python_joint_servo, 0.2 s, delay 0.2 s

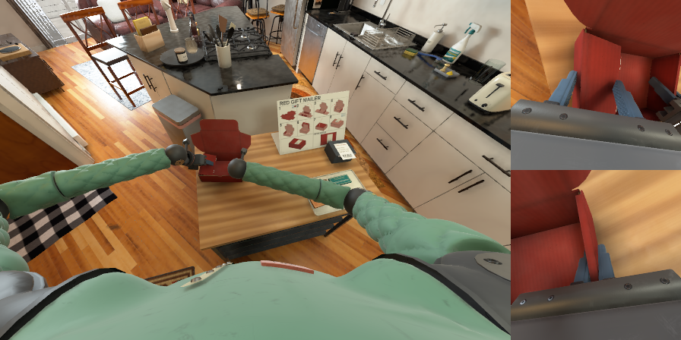R joints 36 23 -72 106 6 -87 76, 682 45 22, 59 -4 -80, -6 -100 0, 9. L joints 49 59 -79 114 47 -46 56, 688 236 63, 41 -34 -85, -20 -94 28, 60. Torso joints 829. Base. Head -3 54. Camera 132 0 778, 58 -3 -82, -5 -100 0
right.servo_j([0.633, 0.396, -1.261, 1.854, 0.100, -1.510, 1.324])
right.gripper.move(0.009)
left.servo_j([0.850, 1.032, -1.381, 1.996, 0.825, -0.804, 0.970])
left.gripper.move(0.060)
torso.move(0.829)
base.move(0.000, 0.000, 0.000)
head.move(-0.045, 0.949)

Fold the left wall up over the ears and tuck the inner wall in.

right.servo_j([0.627, 0.396, -1.271, 1.844, 0.065, -1.497, 1.339])
right.gripper.move(0.000)
left.servo_j([0.796, 0.959, -1.372, 2.018, 0.438, -1.044, 1.201])
left.gripper.move(0.044)
head.move(-0.043, 0.946)
